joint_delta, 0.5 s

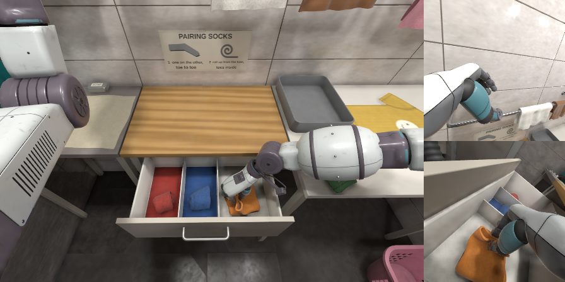R joints 98 47 -114 111 87 -34 -43, 491 -94 676, 1 -8 -100, -17 98 -9, 3, tips 24 41 155, 30 66 156, 6 64 154. L joints 96 15 1 91 50 -95 34, 845 183 1445, 23 -71 -67, -95 0 -32, 52, tips 21 -22 153, 30 -94 155, 6 -95 154. Torso joints 453. Base. Head 0 52. Camera 205 0 1403, 62 0 -79, 0 -100 0

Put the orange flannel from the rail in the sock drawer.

R500500500500500500500518t497495499i500516500m500517500 L500500500500500500500501t500500500i500500500m500500500 B500500500
